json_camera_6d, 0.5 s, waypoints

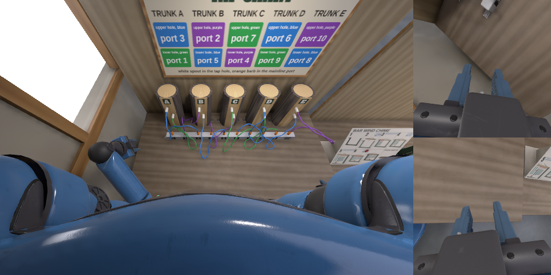R 550 202 624, 22 -5 97, 91 -34 -22, 36. L -362 41 697, -2 -4 100, 40 92 5, 36. Base. Head 0 62. Camera 1738, 0 -47 -88
{"right": {"position": [0.550, 0.202, 0.624], "rotation": [-0.342, -0.939, 0.031, 0.914, -0.340, -0.223], "gripper": 0.036}, "left": {"position": [-0.362, 0.041, 0.697], "rotation": [0.917, -0.398, 0.000, 0.398, 0.916, 0.047], "gripper": 0.036}, "base": [0.000, 0.000, 0.000], "head": [0.000, 1.081]}

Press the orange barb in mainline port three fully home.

{"right": {"position": [0.550, 0.202, 0.623], "rotation": [-0.342, -0.939, 0.031, 0.914, -0.340, -0.223], "gripper": 0.036}, "left": {"position": [-0.382, 0.045, 0.676], "rotation": [0.849, -0.528, -0.010, 0.528, 0.849, 0.017], "gripper": 0.036}, "base": [0.000, 0.000, 0.000], "head": [0.000, 1.081]}
